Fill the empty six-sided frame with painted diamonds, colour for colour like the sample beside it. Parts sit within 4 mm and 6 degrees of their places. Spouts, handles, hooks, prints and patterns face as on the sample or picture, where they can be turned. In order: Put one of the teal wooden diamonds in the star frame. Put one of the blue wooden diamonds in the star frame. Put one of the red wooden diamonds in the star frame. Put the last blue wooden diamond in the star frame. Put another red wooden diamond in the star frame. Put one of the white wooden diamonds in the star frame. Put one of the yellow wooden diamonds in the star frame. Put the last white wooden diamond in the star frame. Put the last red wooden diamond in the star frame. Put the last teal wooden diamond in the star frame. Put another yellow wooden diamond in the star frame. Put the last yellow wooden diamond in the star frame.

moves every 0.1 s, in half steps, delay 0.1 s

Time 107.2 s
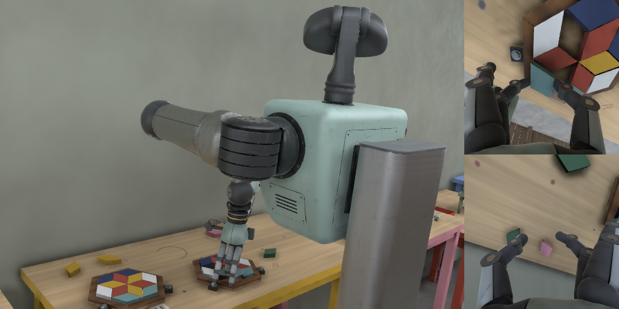C512 R528634640500600500469500405046t500467645i523600631m500531647r477601631e592530620 L517647557500600499530501595034t500528645i523420645m500475646r477422645e462539525

L500506496502502500500
L503512494502504500500
L503516494
L500516496
hold
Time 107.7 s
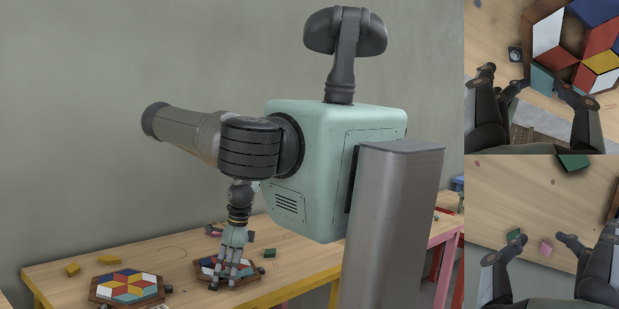C512 R528634640500600500469500405046t500467645i523600631m500531647r477601631e592530620 L517650557500600500532500595034t500528645i523420645m500475646r477422645e463541526

L498506496
hold
hold
hold
